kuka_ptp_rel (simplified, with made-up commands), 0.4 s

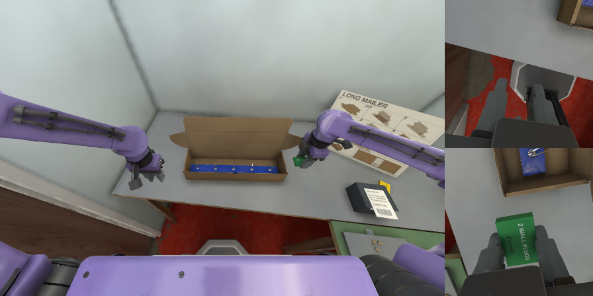R joints 122 72 53 115 -56 -96 -21, 448 -328 173, 1 0 -100, 100 -1 1, 38. L joints 164 12 4 134 -13 -38 28, 371 243 182, 0 0 -100, -3 -100 0, 28. Torso joints 778. Base. Head 0 53. Camera 124 0 686, 61 0 -80, 0 -100 0

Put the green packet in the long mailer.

R: PTP_REL {A1 -7.85, A2 -15.64, A3 4.05, A4 -2.72, A5 -2.00, A6 8.56, A7 8.80}
R: GRIP(28.4)
L: PTP_REL {A1 -0.14, A2 -0.07, A3 0.01, A4 0.04, A5 -0.09, A6 0.22, A7 0.00}
SET_torso({t1 0.9})
